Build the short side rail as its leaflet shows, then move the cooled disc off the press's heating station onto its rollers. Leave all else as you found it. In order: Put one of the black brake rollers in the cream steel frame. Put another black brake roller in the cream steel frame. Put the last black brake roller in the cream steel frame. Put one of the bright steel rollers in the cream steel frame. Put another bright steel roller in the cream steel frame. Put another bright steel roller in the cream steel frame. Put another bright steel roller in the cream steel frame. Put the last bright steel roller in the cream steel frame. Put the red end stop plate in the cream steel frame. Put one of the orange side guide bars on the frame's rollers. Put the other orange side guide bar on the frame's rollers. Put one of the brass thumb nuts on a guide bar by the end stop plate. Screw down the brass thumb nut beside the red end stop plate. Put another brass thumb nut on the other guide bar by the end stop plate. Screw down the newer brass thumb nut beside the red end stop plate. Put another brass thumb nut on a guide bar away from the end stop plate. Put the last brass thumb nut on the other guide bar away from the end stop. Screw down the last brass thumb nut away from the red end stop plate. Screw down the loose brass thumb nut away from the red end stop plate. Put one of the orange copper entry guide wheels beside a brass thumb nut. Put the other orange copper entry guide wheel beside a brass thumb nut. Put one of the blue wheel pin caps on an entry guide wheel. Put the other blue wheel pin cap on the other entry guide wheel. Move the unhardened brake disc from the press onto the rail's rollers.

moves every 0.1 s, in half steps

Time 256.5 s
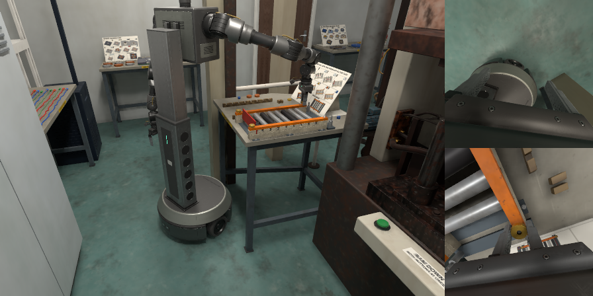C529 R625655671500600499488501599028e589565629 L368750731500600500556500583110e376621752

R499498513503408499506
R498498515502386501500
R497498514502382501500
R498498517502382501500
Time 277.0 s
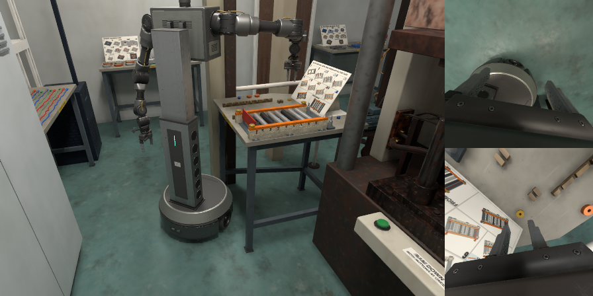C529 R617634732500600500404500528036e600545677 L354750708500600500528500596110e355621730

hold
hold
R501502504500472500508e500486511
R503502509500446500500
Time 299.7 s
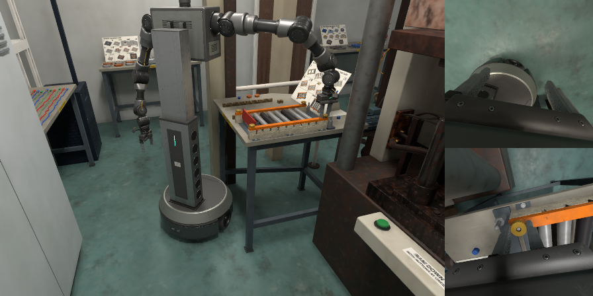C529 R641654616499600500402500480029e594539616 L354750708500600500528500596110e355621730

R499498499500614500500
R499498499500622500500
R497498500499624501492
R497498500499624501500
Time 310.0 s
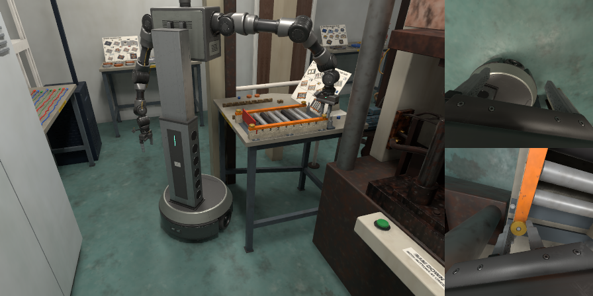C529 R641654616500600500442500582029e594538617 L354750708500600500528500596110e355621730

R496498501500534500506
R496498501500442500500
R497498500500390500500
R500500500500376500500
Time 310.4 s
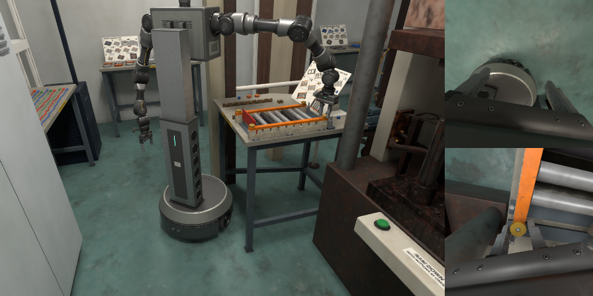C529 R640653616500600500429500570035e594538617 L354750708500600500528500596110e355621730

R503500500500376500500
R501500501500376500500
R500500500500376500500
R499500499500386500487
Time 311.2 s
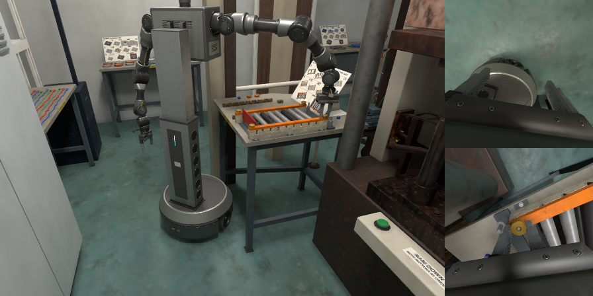C529 R641654616500600500400500506029e594538617 L354750708500600500528500596110e355621730

R497500500500624500500
R497500500500626500491
R497500500500626500500
R497500500499612501510
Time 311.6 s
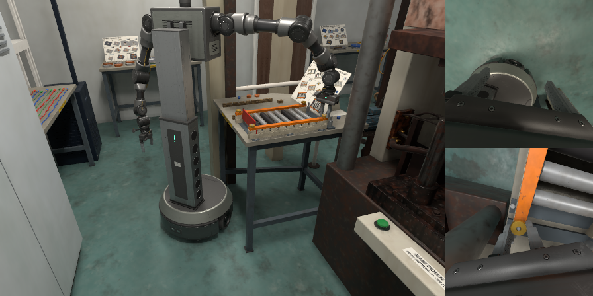C529 R641654616500600500442500582029e594538617 L354750708500600500528500596110e355621730

R496500501499534501506
R496500501500442500500
R500500500500390500500
R500500500500376500500
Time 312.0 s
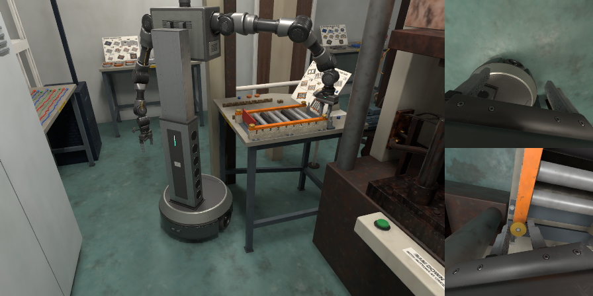C529 R641654616500600500429500571035e594539617 L354750708500600500528500596110e355621730

R500500500500374500500
R500500500500376500500
R500498500500376500500
R500498500500388500488
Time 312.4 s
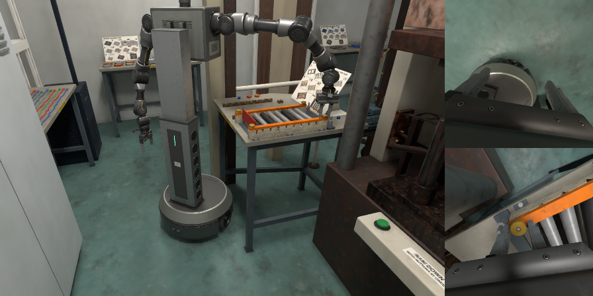C529 R641654616500600500401500488035e594538617 L354750708500600500528500596110e355621730

R500498500500466500500
R500500500500556500500
R500500500500612500500
R499500499500622500500
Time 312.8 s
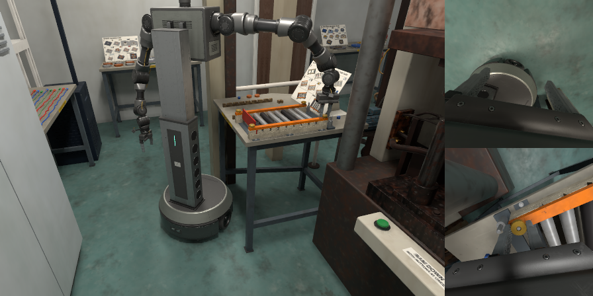C529 R641653616500600500400500506029e594538617 L354750708500600500528500596110e355621730

R497500500500624500500
R497500500500626500492
R497500500500626500500
R497500500500620500500
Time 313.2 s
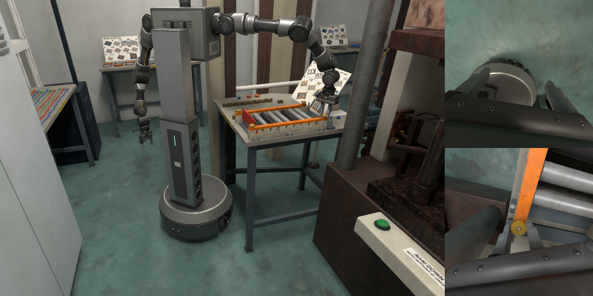C529 R641654615500600500442500582029e594538617 L354750708500600500528500596110e355621730

R496500501500580500500
R496500501
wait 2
R499498501500500500500
hold
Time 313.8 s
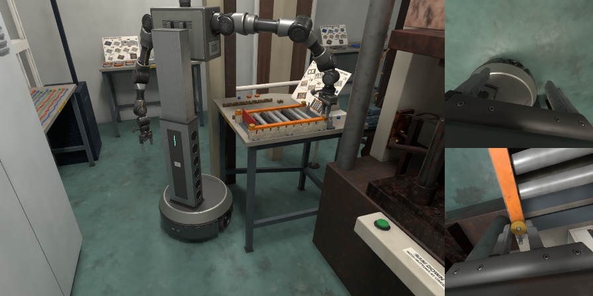C529 R641654615500600500475500597028e594538617 L354750708500600500528500596110e355621730

hold
hold
R500498500500500500500
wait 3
R497500500500450500510
R496500501500400500506
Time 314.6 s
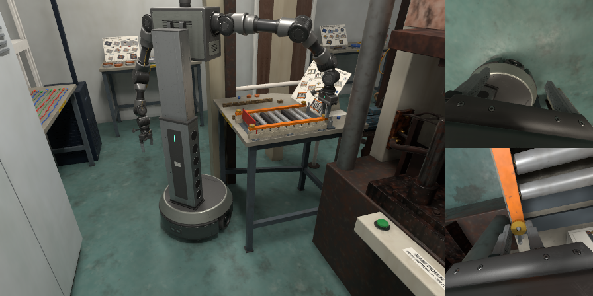C529 R641654615500600500463500593028e594538617 L354750708500600500528500596110e355621730

R496500501500378500500
R499500501500376500500
R500500500500376500500
R500500500500376500500
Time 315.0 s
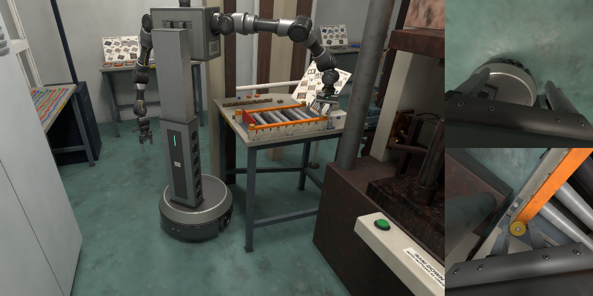C529 R641654616500600500405500531034e594538617 L354750708500600500528500596110e355621730

R500500500500376500500
R500500500500392500488
R500500500500474500500
R499500499500566500500
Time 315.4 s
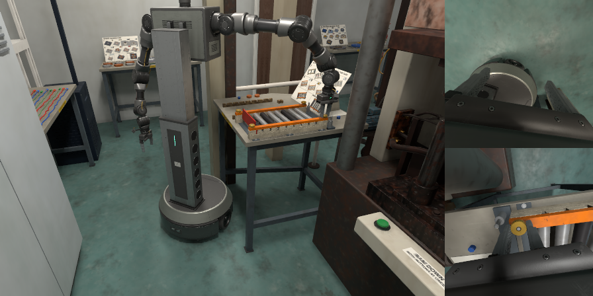C529 R641654616500600500405500469029e594538617 L354750708500600500528500596110e355621730

R499500499500614500500
R499500499499626501492
R497498500499626501500
R497498500500626500500
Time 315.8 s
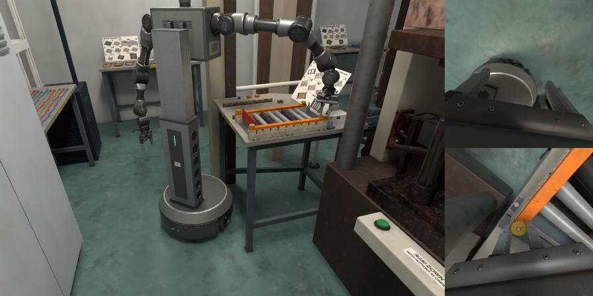C529 R641654616500600500414500550029e594539617 L354750708500600500528500596110e355621730

R497498500500624500500
R497498500500606500510
R496498501500524500506
R496498501500436500500
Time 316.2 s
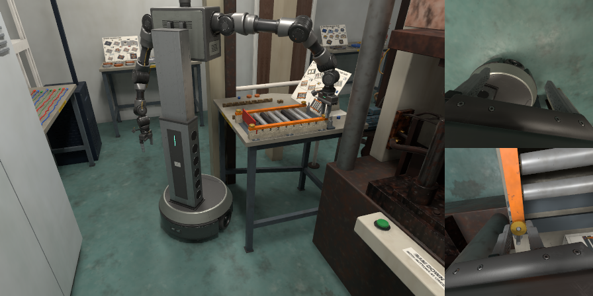C529 R641654615500600500459500591035e594538617 L354750708500600500528500596110e355621730

R499498501500388500500
R500500500500376500500
R501500499500376500500
R501500499500376500500
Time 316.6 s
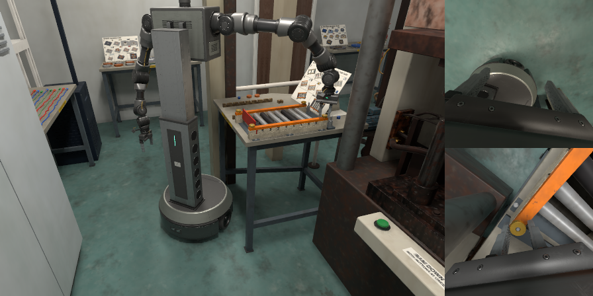C529 R641654615500600500405500531035e594538617 L354750708500600500528500596110e355621730

R500500500500376500500
R499500501500392500465
R500500500500476500500
R500500500500564500500
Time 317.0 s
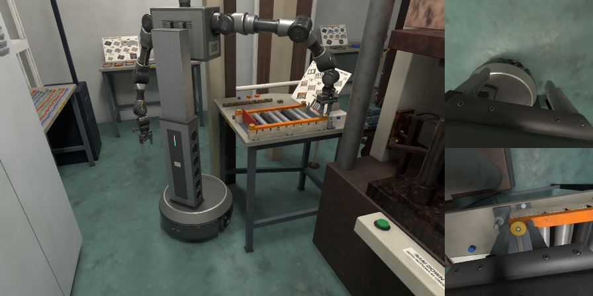C529 R641654615500600500405500469032e594539617 L354750708500600500528500596110e355621730

R500500500500614500500
R499500501500626500500
R497500500500624500500
R497500500499622501500
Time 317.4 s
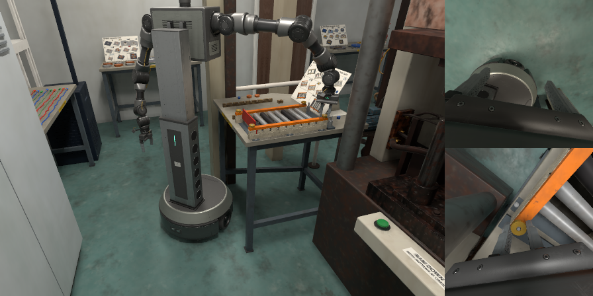C529 R641654616500600500414500550029e594538617 L354750708500600500528500596110e355621730

R497500500499626501500
R497500500500610500510
R497500500500526500506
R496498501500438500500
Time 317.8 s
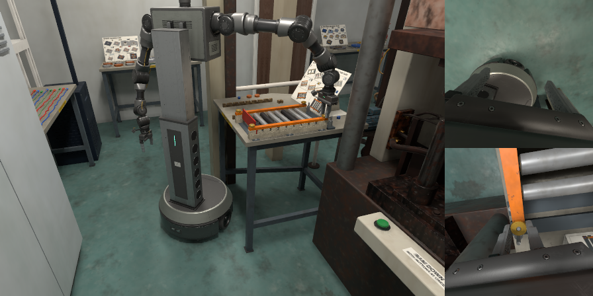C529 R641654615500600500460500592029e594538617 L354750708500600500528500596110e355621730

R496498501500388500500
R500498500500378500500
R501500499500378500500
R501500501500378500500
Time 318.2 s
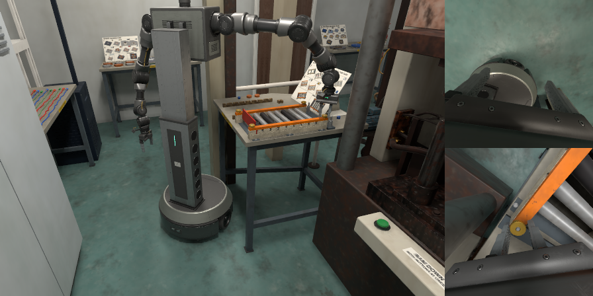C529 R641654616500600500405500532035e594538617 L354750708500600500528500596110e355621730

R500500500500380500500
R500500500500396500465
R500500500500476500500
R500500500500564500500
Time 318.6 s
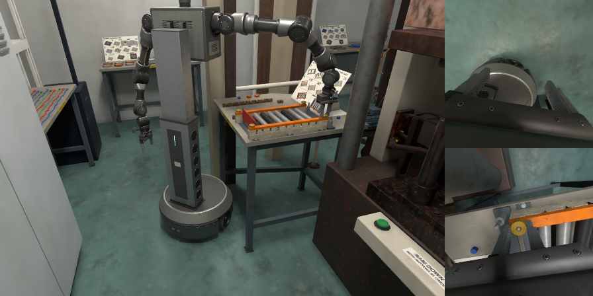C529 R641654616500600500404500473029e594538617 L354750708500600500528500596110e355621730

R499500501500610500500
R499500501500620500500
R499500499499622501500
R497500500499622501500
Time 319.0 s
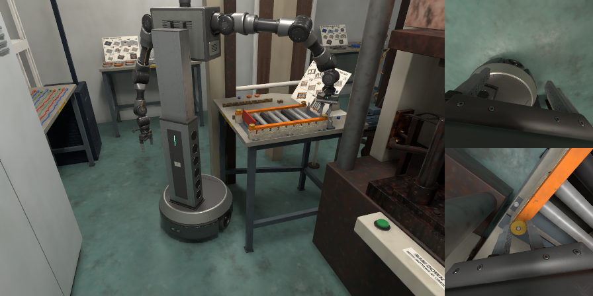C529 R641654616500600500415500552030e594538617 L354750708500600500528500596110e355621730

R497500500500622500500
R497500500500614500500
R497500500500574500500
hold
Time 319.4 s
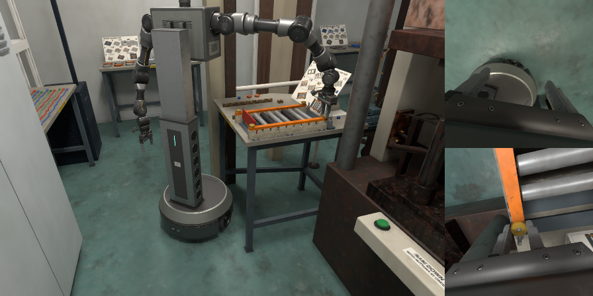C529 R641654615500600500471500596029e594538617 L354750708500600500528500596110e355621730

R500498503
R500498503500502500500
hold
hold
R500498503500502500510
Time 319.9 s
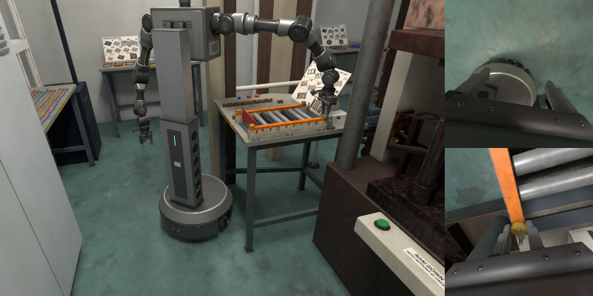C529 R641654615500600500474500597029e594538617 L354750708500600500528500596110e355621730

R500498503500502500507
hold
hold
R500480503
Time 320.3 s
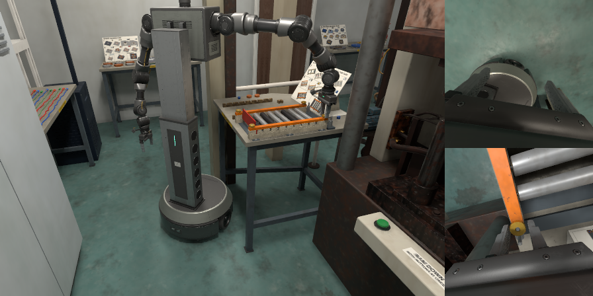C529 R641653616500600500475500597036e594538617 L354750708500600500528500596110e355621730

R497446508
R495434518500486500500
R492452527500460500500
R490478534501440501500
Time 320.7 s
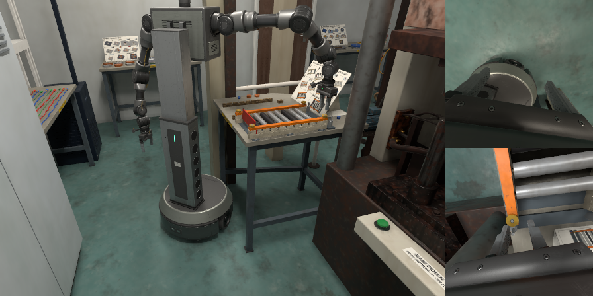C529 R639643620500600500457500591036e594528617 L354750708500600500528500596110e355621730

R490492536501430501500
R490498539500428500500e500498500
R489500544500428500500e500500500
R487498548500428500500e503500506
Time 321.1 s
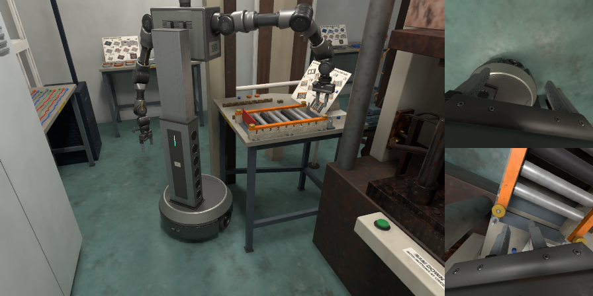C529 R637642628500600500418500558036e594526618 L354750708500600500528500596110e355621730

R486498546500428500500
R487500548500428500500
R489500546500428500500
R490502545500430500500
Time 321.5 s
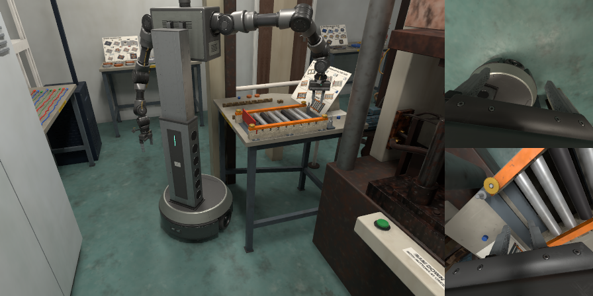C529 R635642638500600500400500509036e595527619 L354750708500600500528500596110e355621730

R489500546500430500500
R487500548500428500500
R487498548500428500500
R487500548500428500500
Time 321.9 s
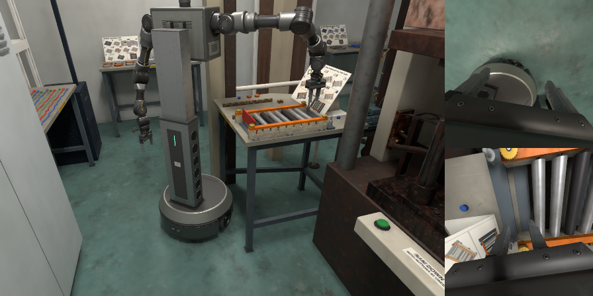C529 R632642648500600500409500459036e596530620 L354750708500600500528500596110e355621730

R489500546501428501500
R489500546501428501500
R487500545500428500500
R487500548500428500500
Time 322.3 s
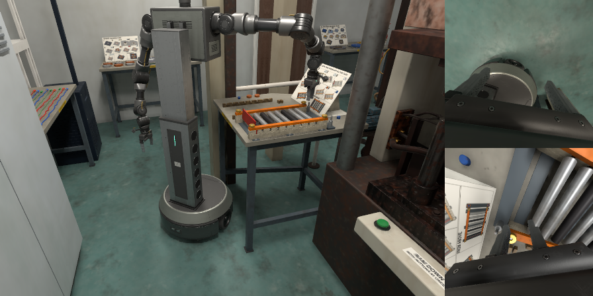C529 R629642657500600500441500419036e596536620 L354750708500600500528500596110e355621730

R487500548500428500500
R489500544500428500500
R490502539500426500500
R490508536500436500500
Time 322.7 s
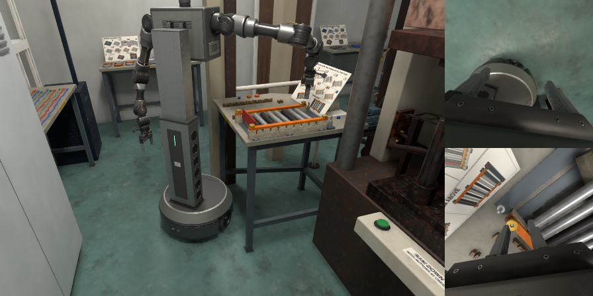C529 R627642666500600500489500401036e595547621 L354750708500600500528500596110e355621730

R490522536500450500500
R492524529500468500500
R495514515500486500500
hold
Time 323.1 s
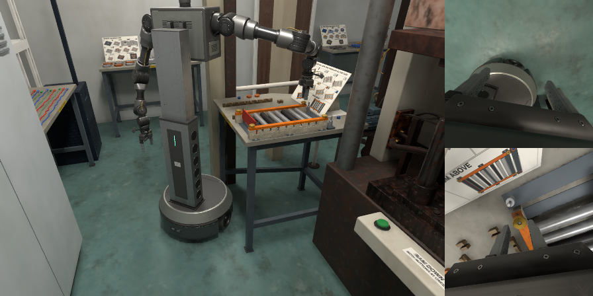C529 R626646671499600500509500400036e595555624 L354750708500600500528500596110e355621730

hold
hold
hold
hold
R501500499
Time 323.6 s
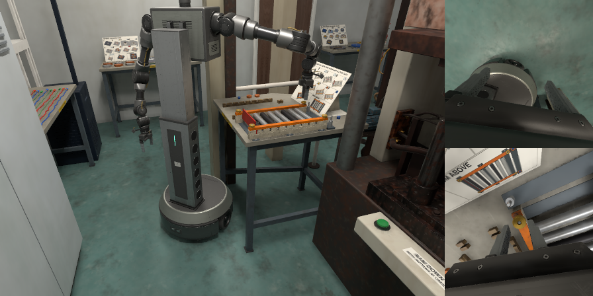C529 R626646671499600500509500400036e595555624 L354750708500600500528500596110e355621730

hold
hold
hold
R497512500501498499500
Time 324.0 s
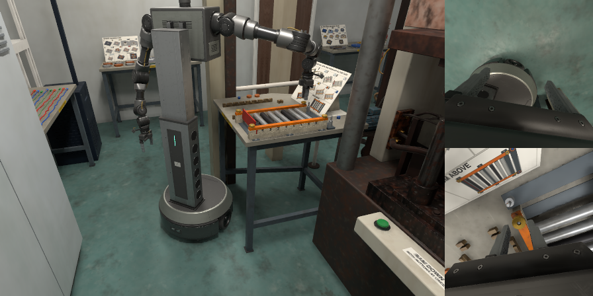C529 R626646671499600500508500400036e595555624 L354750708500600500528500596110e355621730

R496524501500496497500
R496530501
R499528501
R500522500
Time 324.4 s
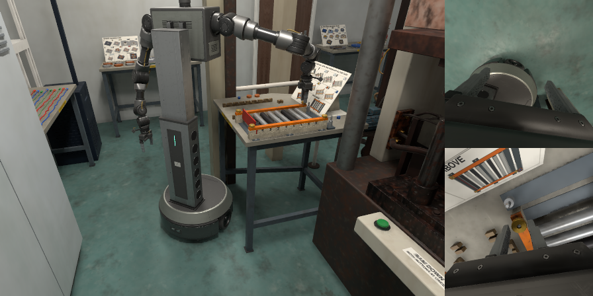C529 R625651671501600500510500401036e595558625 L354750708500600500528500596110e355621730

R500518500
hold
hold
R500500500
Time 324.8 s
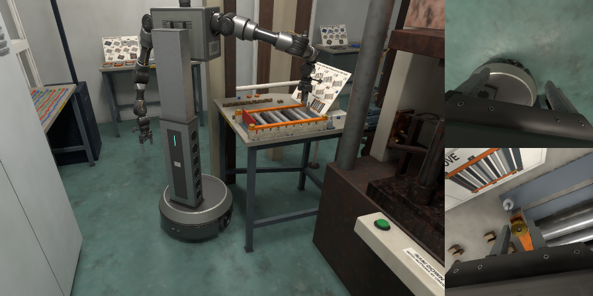C529 R625654671501600500510500401036e594559625 L354750708500600500528500596110e355621730

hold
hold
R500500500501546501487
R500500500501592501500
R499500499500612500500
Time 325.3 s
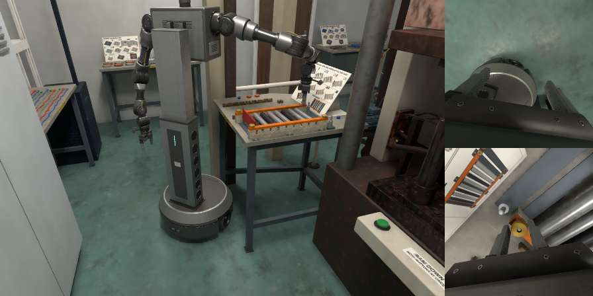C529 R625654671500600501469501405036e594560625 L354750708500600500528500596110e355621730

R499500499499614501500
R500498500500614500500e500506503
R500500500500616500500
R500500500500616500500e503496503
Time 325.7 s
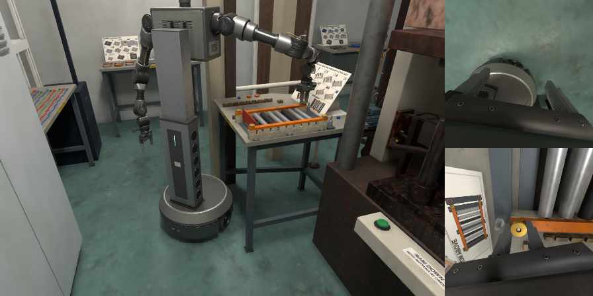C529 R625654671500600500409500458029e593562625 L354750708500600500528500596110e355621730

R500500500500616500500
R500498500500616500491
R500498500501614501500e501494499
R499498499500614500500
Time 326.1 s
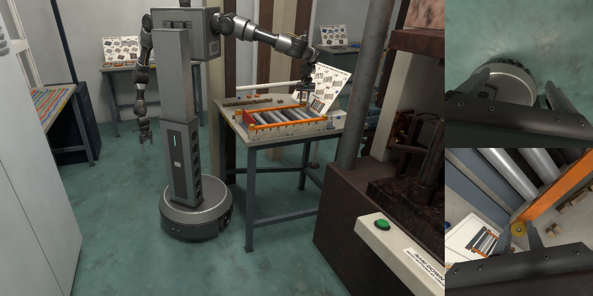C529 R625654671500600500407500538029e594562625 L354750708500600500528500596110e355621730

R499498499500614500500e503496503
R499498499501616501500
R499498499500608500500
R497498500500568500500
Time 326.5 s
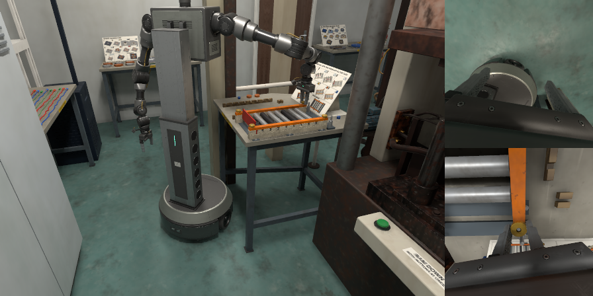C529 R626654671500600500460500592029e593562625 L354750708500600500528500596110e355621730

hold
R497498500500504500500
hold
hold
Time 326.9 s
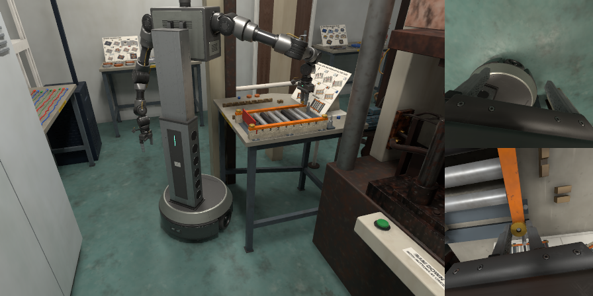C529 R626654671500600500465500594029e593563625 L354750708500600500528500596110e355621730

R497498500500450500510
R496498498500402500506
R496498498500380500500
R497498500500378500500
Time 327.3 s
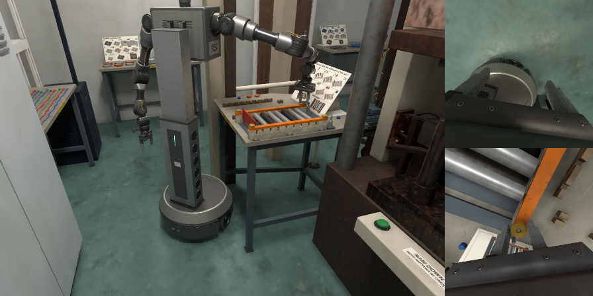C529 R625654670500600500415500553035e594560625 L354750708500600500528500596110e355621730

R500498500500378500500
R500500500500378500500
R500500500500380500500
R500498500500380500500
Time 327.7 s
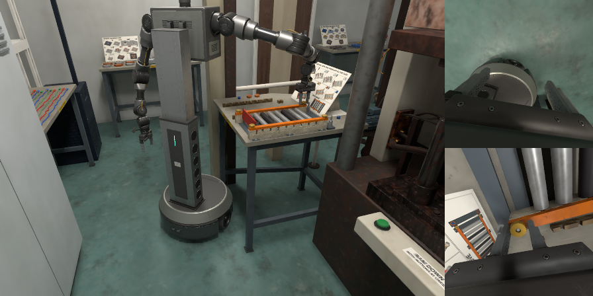C529 R625654670500600500405500469035e595558625 L354750708500600500528500596110e355621730

R500498500499378499500
R500500500499380499500
R500500500500380500500
R500500500500378500500
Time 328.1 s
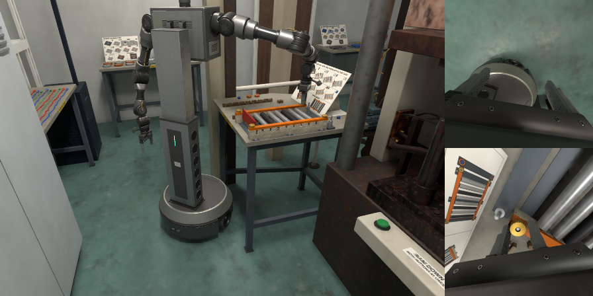C529 R625654671500600500462500407035e595556626 L354750708500600500528500596110e355621730

R500500500500378500500
R500500500500378500500
R501498501500378500500
R500498500500380500500
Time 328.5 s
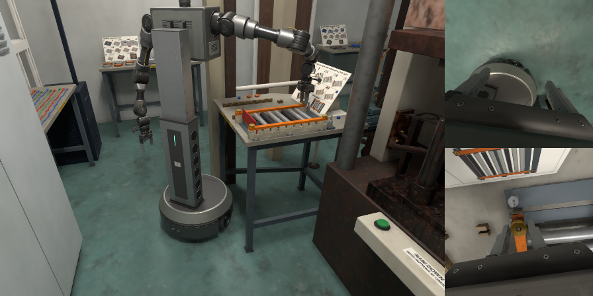C529 R625653671500600500547500412035e596555626 L354750708500600500528500596110e355621730

R499500501500378500500
R500500500500378500500
R500500500500380500500
R500500500500394500488
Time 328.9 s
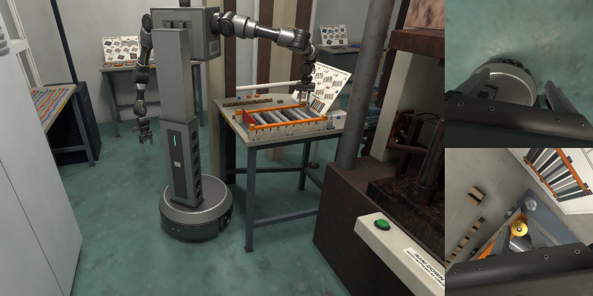C529 R625654671500600500598500478035e596554627 L354750708500600500528500596110e355621730

R500500500500474500500
R500498500501564499500
R497500500500612500500
R497500500501624501500
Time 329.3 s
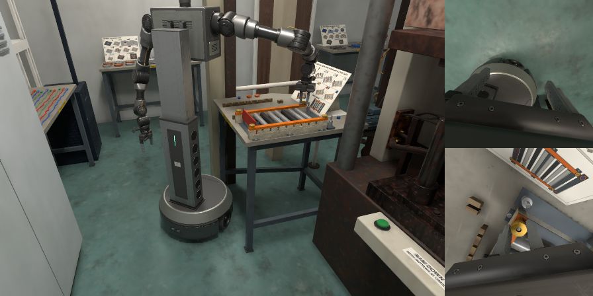C529 R625654671500600500580500440029e596554627 L354750708500600500528500596110e355621730

R497500500500626500491
R497500500500624500500
R497498500501622501500
R497498500500622500500
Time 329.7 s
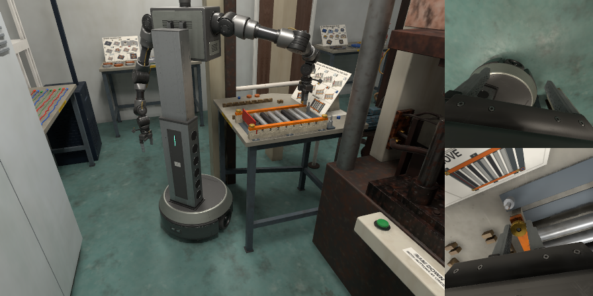C529 R625654671500600500504500400029e596555626 L354750708500600500528500596110e355621730

R497498500500622500500
R497498500501622501500
R497498500501622501500
R497498500500624500500
